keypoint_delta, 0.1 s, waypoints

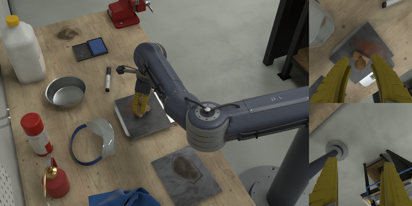R 447 826 1479, 0 100 0, 28 0 96, 110. L -72 971 839, -17 98 4, 22 -1 98, 56. Camera 1053, -2 76 65, 100 2 0

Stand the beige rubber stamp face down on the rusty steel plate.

L499500501501501494503500503
